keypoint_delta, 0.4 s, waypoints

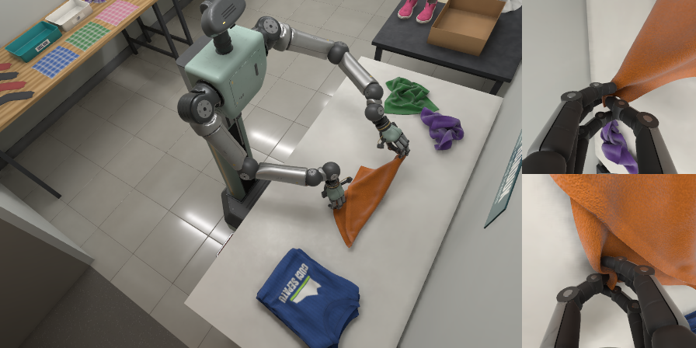R 143 1437 709, 10 98 -16, 51 -19 -84, 3, tips 0 -7 144, 23 -2 144, 0 13 147, -23 -10 141. L 443 1285 864, 54 73 -42, -57 68 45, 0, tips 0 3 143, 23 1 142, 0 -15 149, -23 8 141. Base. Camera 2266, -12 84 53, 99 14 0

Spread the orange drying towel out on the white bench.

R493485511518496484514495493t500521487i500495497m500484494r500499500 L495439492499494487493500490t500481488i500502499m500522491r500500499 B500500500
